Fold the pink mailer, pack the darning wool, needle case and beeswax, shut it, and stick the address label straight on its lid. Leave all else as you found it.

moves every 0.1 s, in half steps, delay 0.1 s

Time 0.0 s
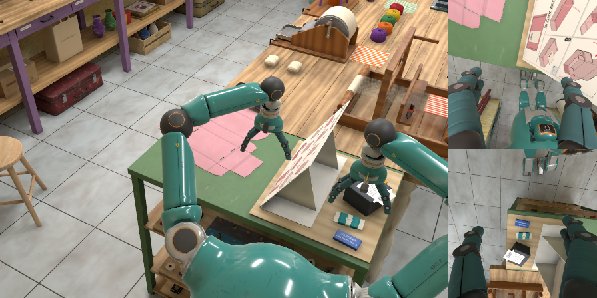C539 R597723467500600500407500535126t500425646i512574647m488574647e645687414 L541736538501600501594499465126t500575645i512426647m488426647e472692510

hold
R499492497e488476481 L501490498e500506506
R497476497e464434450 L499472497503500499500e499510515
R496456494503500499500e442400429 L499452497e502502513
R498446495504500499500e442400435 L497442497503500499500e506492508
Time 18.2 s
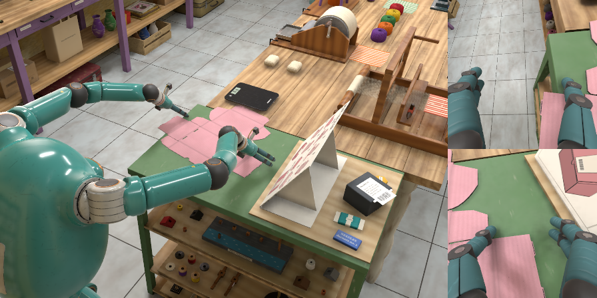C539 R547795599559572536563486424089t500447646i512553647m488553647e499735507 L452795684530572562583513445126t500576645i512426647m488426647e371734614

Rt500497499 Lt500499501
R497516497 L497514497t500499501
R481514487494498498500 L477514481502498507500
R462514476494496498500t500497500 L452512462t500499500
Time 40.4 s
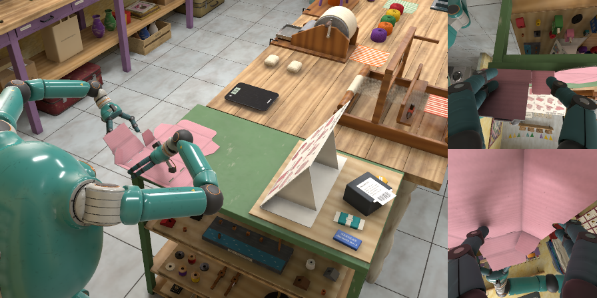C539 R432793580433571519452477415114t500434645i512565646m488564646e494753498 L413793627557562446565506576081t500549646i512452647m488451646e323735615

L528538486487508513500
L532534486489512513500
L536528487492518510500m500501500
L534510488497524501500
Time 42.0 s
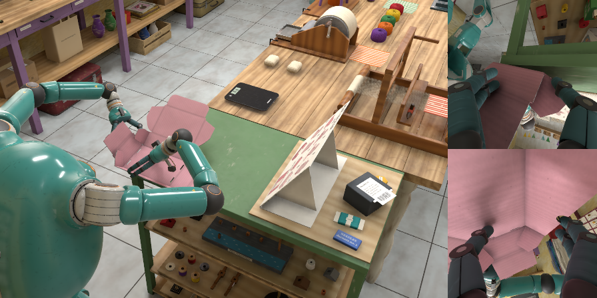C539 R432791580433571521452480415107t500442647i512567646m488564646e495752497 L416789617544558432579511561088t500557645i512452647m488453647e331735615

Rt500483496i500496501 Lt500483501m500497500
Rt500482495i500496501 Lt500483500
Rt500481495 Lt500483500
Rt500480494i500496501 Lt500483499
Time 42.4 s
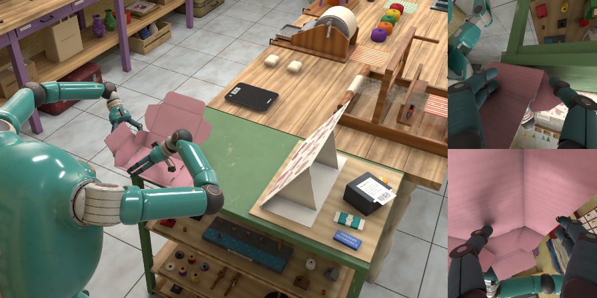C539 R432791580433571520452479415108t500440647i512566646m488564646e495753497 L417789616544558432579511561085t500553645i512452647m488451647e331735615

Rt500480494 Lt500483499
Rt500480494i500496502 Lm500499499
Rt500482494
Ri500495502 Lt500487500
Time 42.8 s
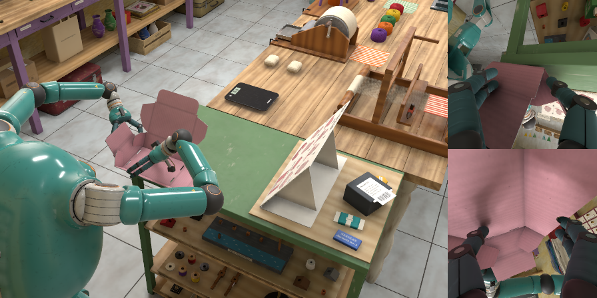C539 R431791580432571520453479414117t500431645i512566646m488564646e495753498 L417789616544558432579510560079t500548645i512452647m488451646e331735615

Rt500488495 Lt500489500
Rt500491496 Lm500499500
Rt500493497 Lt500491500
Rt500494498i500494501 Lt500492500
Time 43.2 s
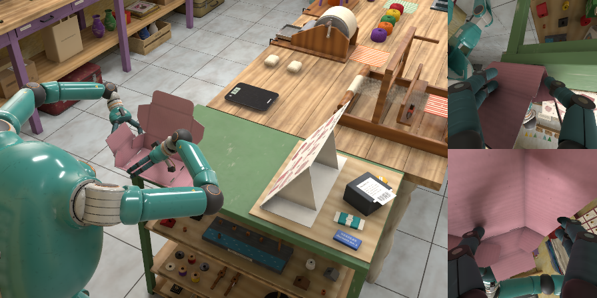C539 R432792580432571520453479414121t500427643i512566647m488564646e494753498 L417789616544558431580510560078t500546646i512452647m488451646e332735615

R507514505489502502500t500496499 L505500498t500493500m500500501
R509518511478500509500t500497499 L507510509t500494500
R509518516470500513500t500498500 L508518520
R509512516469500515500t500499500 L509522524t500495500
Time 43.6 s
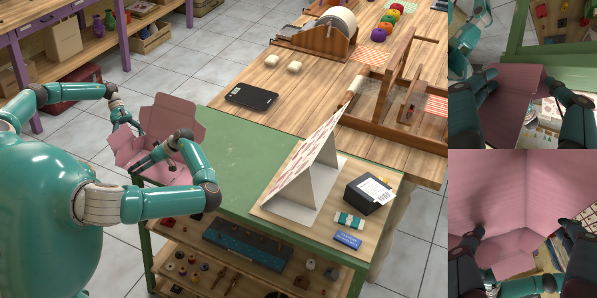C539 R433791582428569512455467417117t500431645i512565647m488564646e492753502 L418791619544558431580510559078t500545646i512452647m488449647e335737615

R508512513465498515500t500498500i500493501 L497526528t500496500m500503500
R507512511463498517500 L476524532t500497500
R505512510462498519500t500496499 L453518537t500503500m500504500
R504514508462498519500i500497500 L434512537t500506500
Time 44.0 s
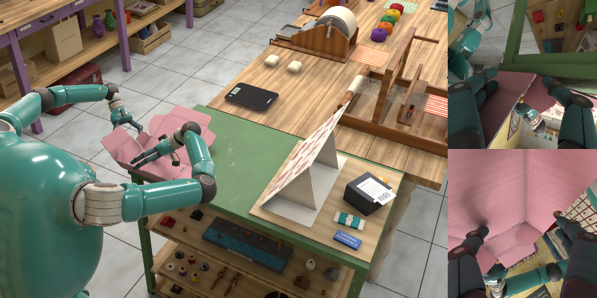C539 R435789585422562501459450424110t500435646i512560647m488564646e488751510 L413795624543557430581510558074t500543646i512452647m488451647e337740614

R501516504466498514500i500503500 L424506535t500507500m500501500
R497520497476498509500t500492498i500505499 L416498535
R494522492 L412494535m500499500
Rt500490498 L412492535
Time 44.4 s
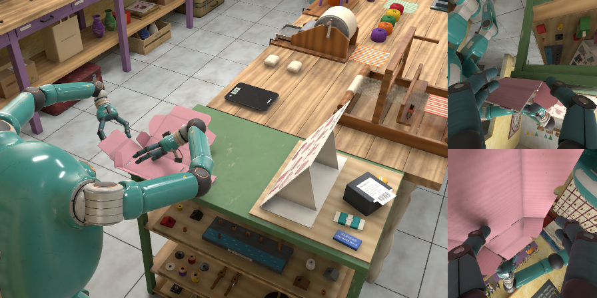C539 R435787586419558495462441429110t500436645i512564647m488564646e485750514 L395795632543557431580510559080t500549646i512452647m488452647e328739614

R494512492 L420490517e447480501
R499492491t500490498i500501500 L434488477
R511472493 L447482444
R530462500t500493499 L451478432
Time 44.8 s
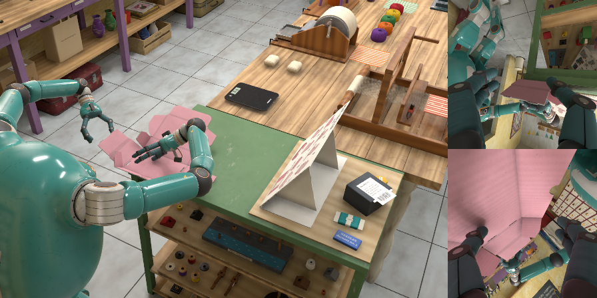C539 R436785585418557493463438431119t500428644i512565646m488564646e486750515 L380793629543558431580510559081t500549646i512452647m488452647e311734614

R533466503t500502501 L463482443
R518484502t500506502 L481492470
Rt500507501
Rt500505501
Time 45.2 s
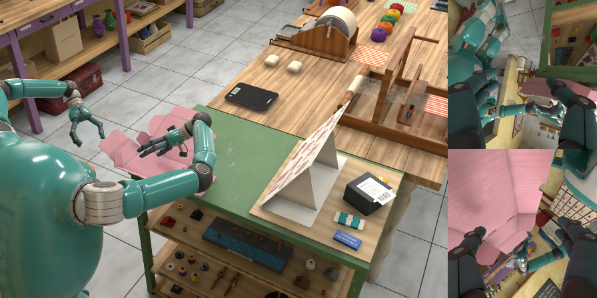C539 R440780585418556492463437432116t500431645i512565646m488564646e486746516 L375790621543558431580510559081t500549646i512452647m488452647e301730611

R500502500
hold
hold
R500504500 L498504499
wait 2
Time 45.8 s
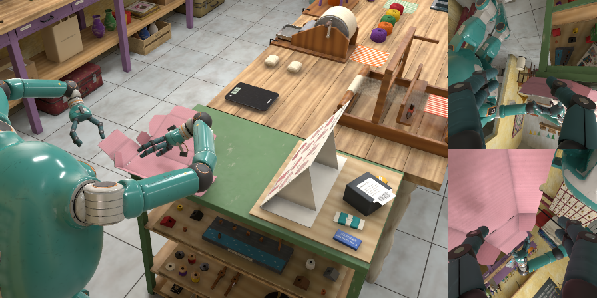C539 R440780586418556492463436432114t500434646i512565646m488564646e486747516 L375791621543557431581510558081t500549646i512452647m488452647e301730611

hold
R498518499497500501500 L487510464509494493500t500508500i500492500m500492500
R497536501496500501500 L475518426520488486500t500515500i500484500m500484500
R497544501494500500500 L467520406526484481500t500524500i500477500m500477500
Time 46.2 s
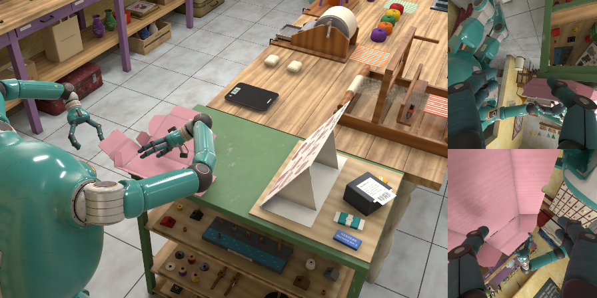C539 R440784586418556491464435433114t500434646i512565646m488564646e485748516 L372793614549560437578502562094t500556646i512445647m488445647e292726607

R497540501494498500500 L469520405526484479500t500517500i500485500m500485500
R500530500 L477522401524484481500t500509500i500489499m500489499
Rt500496499 L490522399520486484500t500505499
R496522494493500502500t500492499 L514516403514492490500t500503499
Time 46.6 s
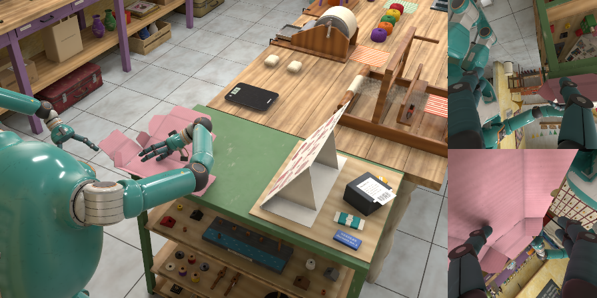C539 R441787587418556491463436433106t500441646i512565646m488564646e483749518 L368798591564562455569478569126t500574646i512427647m488427646e276717596

Rt500490498 L538510409506496496500
Rt500488498 L551508414e518518517
Rt500487497e492510504 L554508417500500500500e531522528
Rt500485497 L559504427
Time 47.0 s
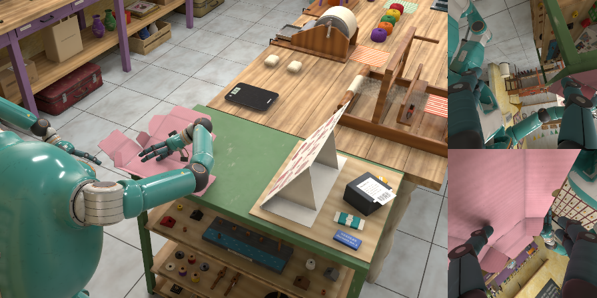C539 R441787587418556491463436433107t500441646i512565646m488564646e483748518 L377800574565562457568476569126t500575645i512426646m488426646e278719598

Rt500484497 L564506437
Rt500482496 L568500456
Rt500482496 L565502470
R496522494t500481495 L550488490e567484534
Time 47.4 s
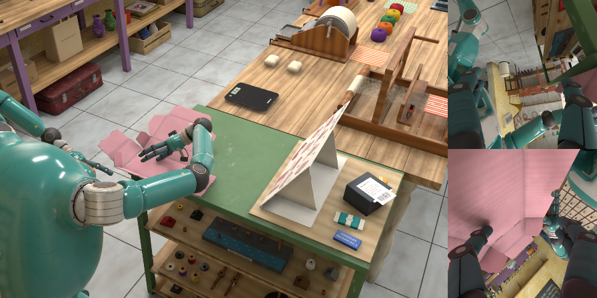C539 R440787587418556491463436433107t500440647i512565646m488564646e483749518 L391801563565562457568476569126t500576645i512426646m488426646e294723608

Rt500480495 L533466516499500502500
Rt500479494 L522454535496500505500
Rt500478494 L519454543493500508500
R494526494497500497500t500477493 L516466533494500506500
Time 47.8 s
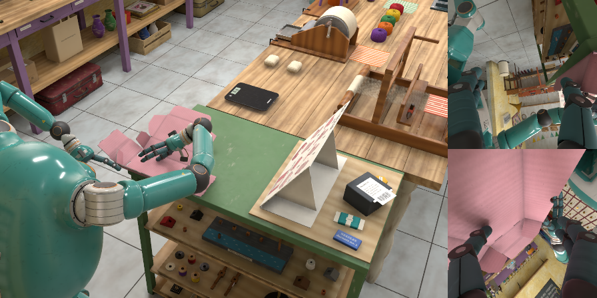C539 R440787586418556491463436432109t500439646i512565646m488564646e484749517 L397792568563563455569480570126t500574646i512426646m488426646e296720609

R493532489509500493500t500477493 L509484518
R492538487517500489500t500476492 L504496508
R492540487517500487500
R492540487517500487500t500475492 Lt500502499
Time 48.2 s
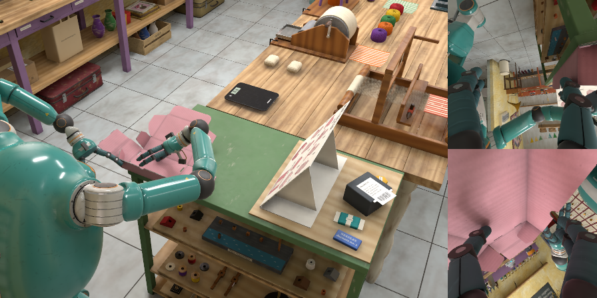C539 R439789584424565503457454422110t500437646i512565646m488564646e489750510 L398790569563563454569482570126t500574646i512426646m488426646e296719609

R494542487517500487500t500475491 Lt500503499
R494542487517500489500t500475491
R495542490517500489500t500476491
R498538493509500493500
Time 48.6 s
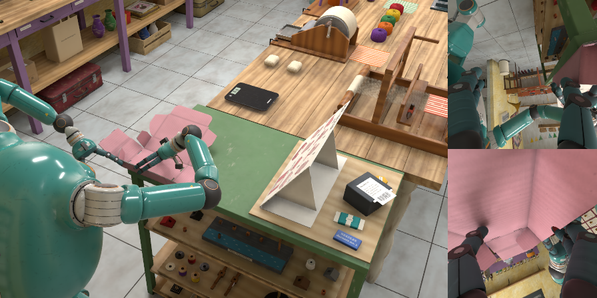C539 R437792582430570515454473415120t500428644i512565646m488564646e494752501 L398790570563563454569482570126t500575646i512426646m488426646e296719609

R502532494497500497500t500484493 Lt500502499
R505526498t500492496
Rt500499499
Rt500505502
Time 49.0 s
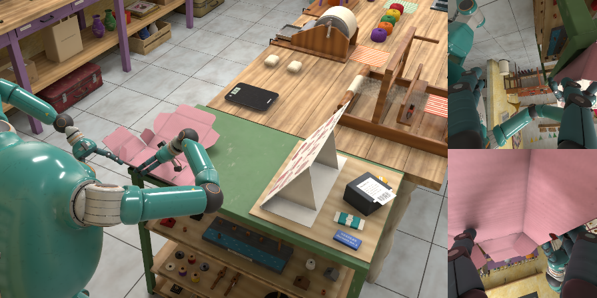C539 R437793582433572518454478414126t500415639i512565646m488564646e494753499 L398790570563563454569482570126t500576645i512426646m488426646e296719609

Rt500509504
Rt500512505
Rt500515506 L503500503t500501499
Rt500518506
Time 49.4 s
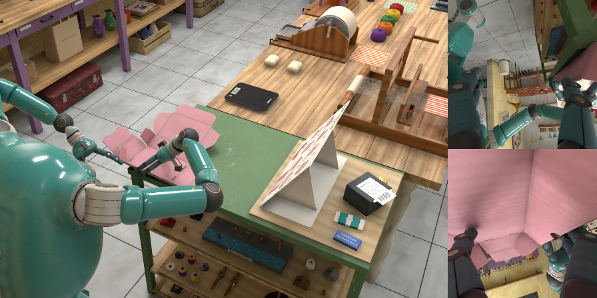C539 R438793583433572518454478414126t500418640i512565646m488564646e494752499 L398790570563563454569482570126t500575645i512426646m488426646e296719609

Rt500520507
Rt500523507
Rt500524507
Rt500525506 Lt500501500
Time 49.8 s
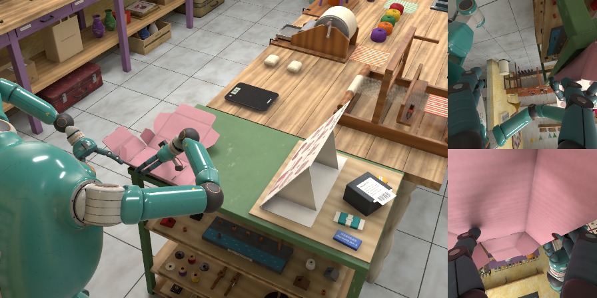C539 R438793583433572519453479414124t500424642i512566646m488564646e495752499 L398790570563563454569482570126t500575645i512426646m488426646e296719609

R492522487t500525505 L500502500
R484522480t500523504 L496502499
R476522471t500519504i500499501 L493504495
R471522467t500516503i500499500 L491504495
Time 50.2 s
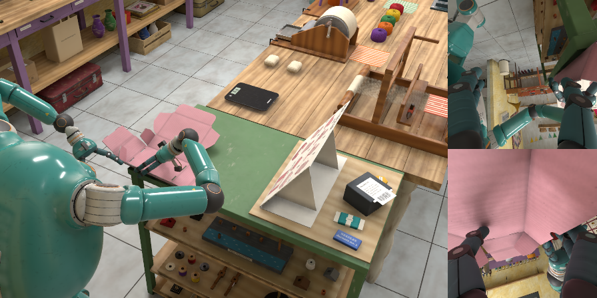C539 R436793580433572519452478415110t500438646i512565647m488564646e495752498 L397791569563563454569482570126t500575645i512426646m488426646e295719609

R471522467 L491504495
R471524467t500512502 L491502497
R474524470t500510502 L491502497
R488522481t500509502
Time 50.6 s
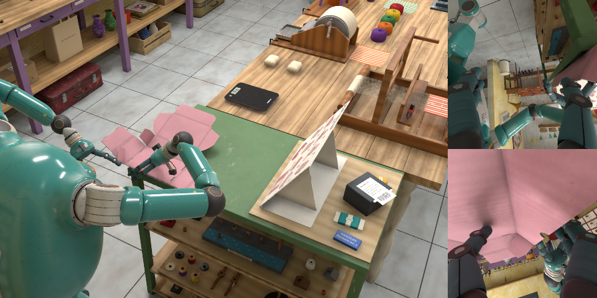C539 R432793577433572519452478415108t500439646i512564646m488564646e496753495 L396791569563563454569482570126t500575645i512426646m488426646e294719608

R498522493t500508502 L498502499
Rt500506502
Rt500503501
Rt500500501
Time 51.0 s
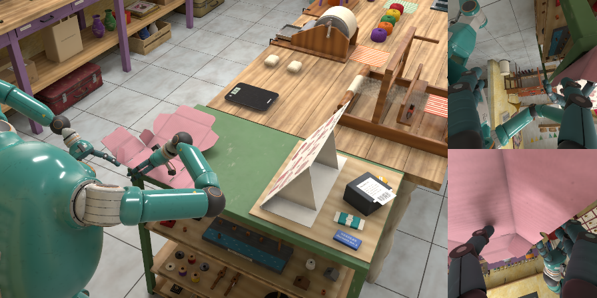C539 R432793577433571518453478415105t500442647i512565646m488564646e496753496 L395791568563563454569482570126t500575645i512426646m488426646e294719608

Rt500498500
Ri500491500m500490500
Ri500478503m500478503
R498524493i500478502m500478502
Rt500499501i500478501m500478501
Ri500478499m500478499
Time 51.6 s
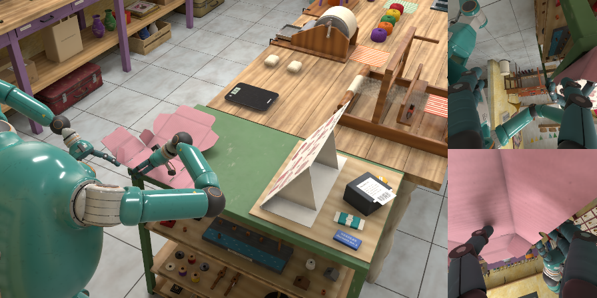C539 R432793577432571518453477415084t500442647i512543649m488542649e496753496 L395791568563563454569482570126t500575645i512426646m488426646e294719608

Ri500480498m500480498
Ri500485498m500480497 Lt500500501
Ri500491499m500479495 Lt500499500
Rm500480494
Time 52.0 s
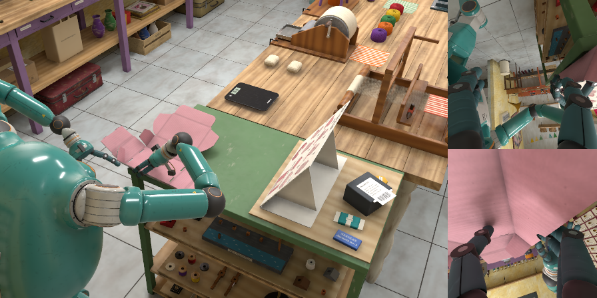C539 R432793576432571518453477414064t500441648i512523647m488523647e496753496 L395791568563563454569482570126t500576646i512426646m488426646e294719608

Rm500481494
hold
Rm500493499
hold
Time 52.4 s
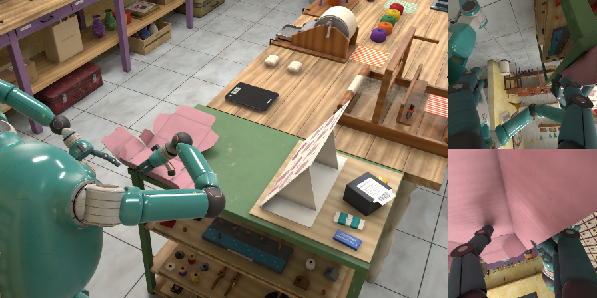C539 R432793576432571518453477414058t500441648i512521647m488512644e496753495 L395791568563563454569482570126t500575645i512426646m488426646e294719608

hold
hold
R499530496 L465512522501506496500t500496500i500504500m500504500
R498536493 L428526543505510493500t500488500i500512500m500512500
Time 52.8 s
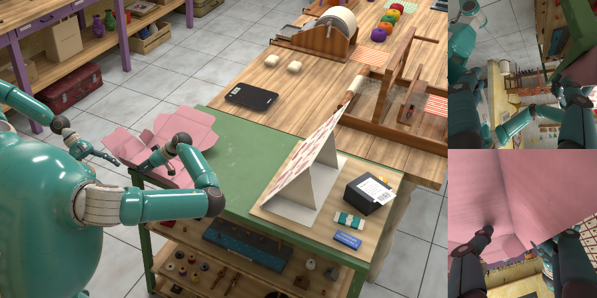C539 R432793576432571518454478414058t500441648i512521647m488513645e496753495 L395791569563563454570481569126t500575645i512426647m488427646e291719606

R498538493 L422532562504508495500t500488500i500512500m500512500
R498536493 L440532577501506498500t500489500i500511500m500512500
Rm500516502 L464532591497502503500t500493500i500511500m500512500
Rm500517503 L484532600494496506500t500494500i500511500m500512500
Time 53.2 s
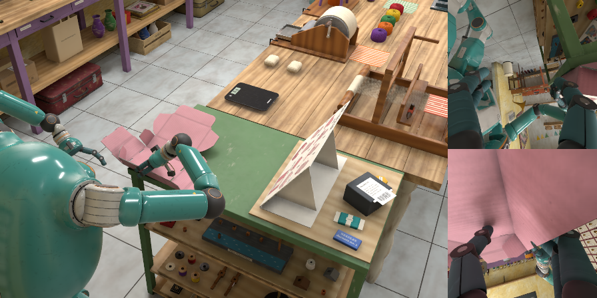C539 R431793576433571520453480414059t500441648i512521647m488513645e496753495 L379798583562562452573479565104t500561646i512440647m488441647e282721601

Rm500518503 L512522601493494508500t500495500i500510500m500505500
Rm500515501 L536510599491492507500t500494500i500504500m500505500
Rm500506500 L556500595491490507500t500493500i500503500e560526535
Rm500495499 L564496590491488507500t500497501i500506500m500507500e565522533
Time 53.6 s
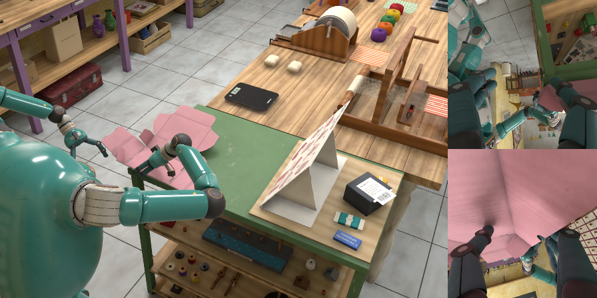C539 R432793576433571520453480414068t500442648i512521647m488533648e496753495 L383801603561562451570487570088t500554646i512450647m488449647e291727607

Rm500489499 L567494589492488506500t500501500i500502500m500501500e570522530
Rm500489499 L565494588492488506500t500500499i500501500m500502500
Rm500487498 L565496588491488507500t500487499i500508500m500508500
Rm500483497 L566492584492490506500t500497500i500499500m500499500
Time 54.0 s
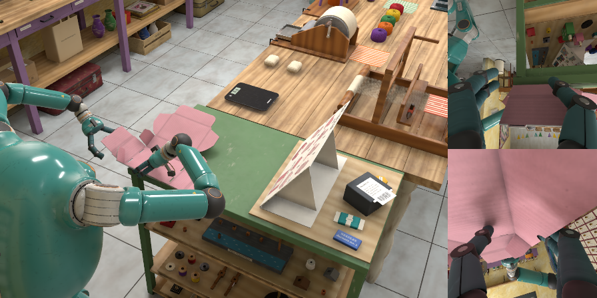C539 R432793576433571520453480414065t500441648i512521647m488527648e496753495 L397799622562562452564495576082t500552646i512453647m488453647e307732612

Rm500482496 L563480558492492504500i500498500
Rm500483495 L559468527494494504500
L553468499495496507500
L549476485492500510500
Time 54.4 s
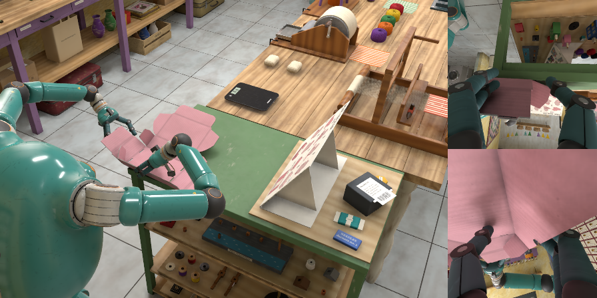C539 R431793576433571520453480414059t500441647i512521647m488514645e496753494 L410794631562561451561502580080t500549646i512453647m488452647e320733615

L546496484483502518500m500499500
L543516487478506522500
L543524487481514517500
L541522487489522507500
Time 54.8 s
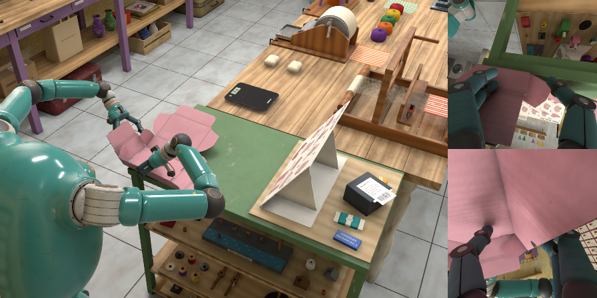C539 R431793576433571520453480414059t500440647i512521647m488512645e496753494 L419794627553562442562519576081t500550646i512452647m488451647e337735615

L534512486498528495500
L528504486503530486500
L514490484505520480500
L501478479505510480500
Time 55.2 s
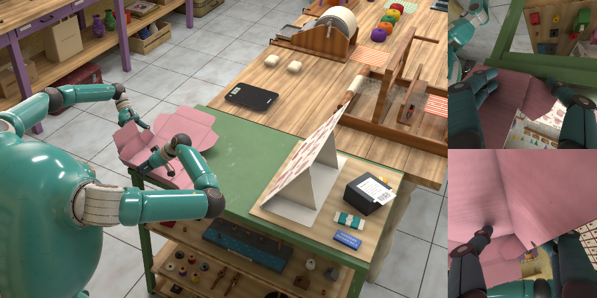C539 R431793576433572520453480414059t500441647i512521647m488512645e496753494 L424795623543559432577516562082t500550646i512452647m488451646e349739612

L491472476503504486500m500501500
L491474471500500494500
L490476469499498497500t500497499
L490476469498498499500
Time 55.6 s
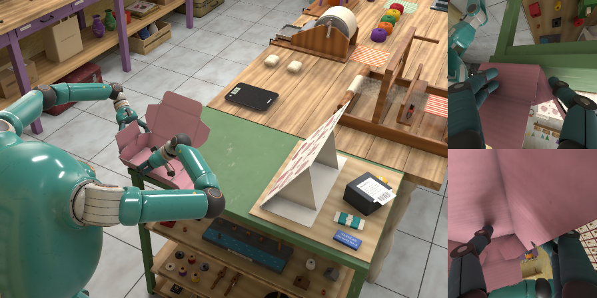C539 R431793576433572520453480414058t500441648i512521647m488512645e496753494 L422791619546558432578510562085t500554646i512452647m488452646e337735615

L495482479t500492500
Lt500490501
Lt500489501
Lt500489501
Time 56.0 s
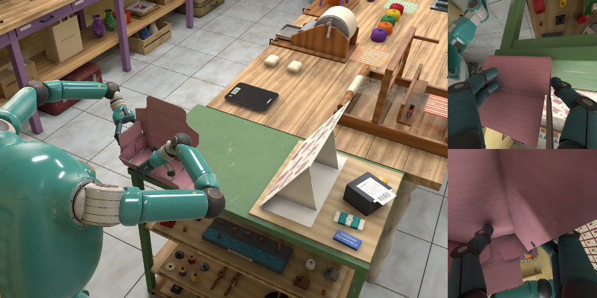C539 R431793576433571520453480414058t500441648i512521647m488512645e496753494 L421788616546558433577511562085t500554645i512452647m488452646e334734615

L499500496t500489500
Lt500489500
Lt500489500m500500501
Lt500489500
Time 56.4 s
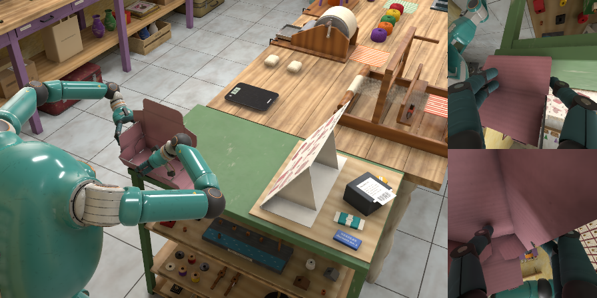C539 R431793576433571520453480414058t500441648i512521647m488512645e496753494 L421788616547557433577510562083t500552645i512452647m488452646e334734615

R501534498 Lt500488500
R505530504
R508528507 Lt500488500
R507528509m500512502 Lt500488500
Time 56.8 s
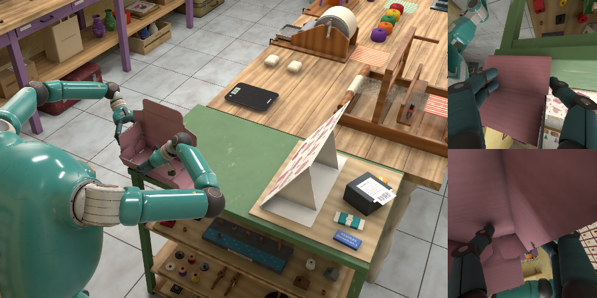C539 R432793577433571519453479414054t500445648i512521647m488512645e496753496 L421788616547557432577511562083t500551645i512452647m488451647e334734615

R509528511m500517503
R509530511m500518503 Lt500487500m500501500
R506532508m500515501
Rm500505500
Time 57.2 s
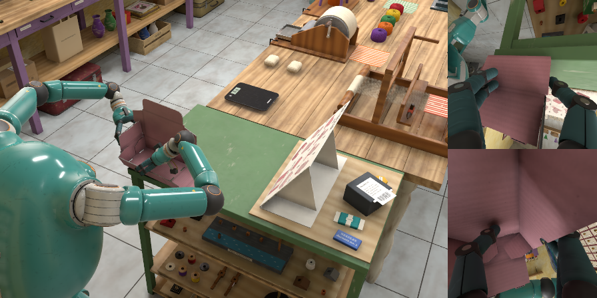C539 R434793579432571518453477414055t500454649i512522647m488532648e495753498 L421788616547557433577510562082t500550646i512452647m488451647e334734615

Rm500495499 Lm500501500
Lm500501499
hold
Ri500488500m500486499 Lt500487499
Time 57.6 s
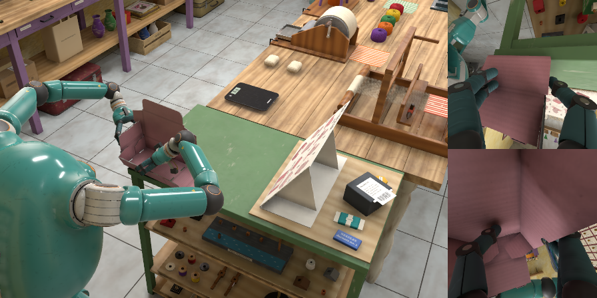C539 R434793580432571518453477415054t500454649i512522647m488530648e495753498 L421788616547557433577510563082t500550646i512452647m488451646e334734615

Rm500487500 Lm500502500
hold
hold
R502532501
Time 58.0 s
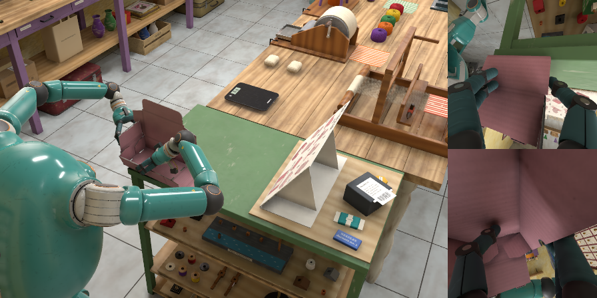C539 R434793579432571517454477415049t500453649i512516648m488524649e495753498 L421788616547557433577510563081t500550645i512452647m488451646e334734615

hold
Lt500487500
hold
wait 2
R503528503483500507500 Lm500503501
